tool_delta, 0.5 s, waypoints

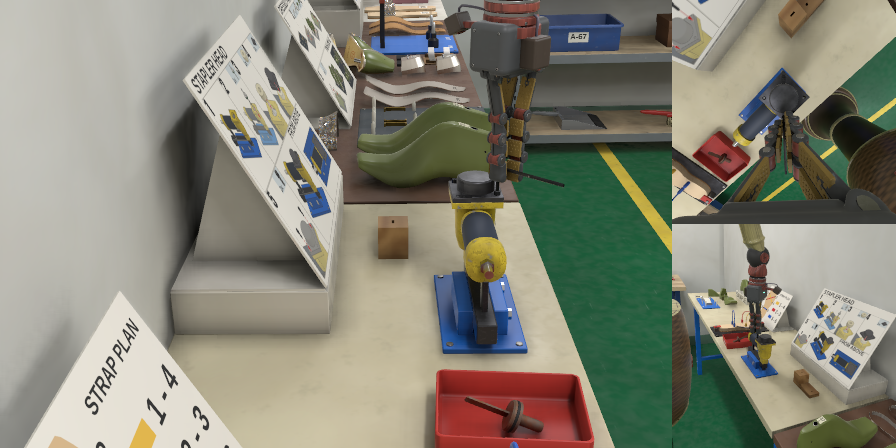R 194 365 1042, -2 100 -1, 71 2 70, 3. Base. Camera 1355, -1 39 92, 100 3 0

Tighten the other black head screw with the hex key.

R504496501500501640497 B500500500
